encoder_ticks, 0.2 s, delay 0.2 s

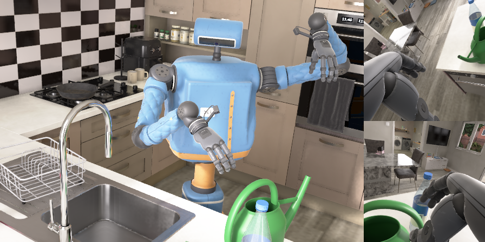R joints 53 21 -25 93 37 -72 41, 647 -138 343, 25 48 -84, 97 -6 25, 52, tips 17 12 123, 27 81 125, 6 81 125, -16 81 121. L joints 131 69 -71 118 101 -108 51, 339 323 565, 0 0 -100, -100 0 0, 96, tips 17 13 122, 29 -106 123, 6 -107 125, -18 -107 121. Torso joints 528. Camera 1851 -603 935, -91 23 -34, 22 97 7
2652,2288,1760,3106,2467,1227,2519,52,17,12,123,27,81,125,6,81,125,-16,81,121,3536,2828,1235,3390,3199,818,2633,96,17,13,122,29,-106,123,6,-107,125,-18,-107,121,528

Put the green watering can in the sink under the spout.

2809,2196,1714,2796,2622,1237,2279,52,17,12,124,27,81,125,6,81,124,-16,82,121,3536,2828,1236,3391,3200,817,2633,96,17,13,122,29,-106,123,6,-107,125,-18,-107,121,528
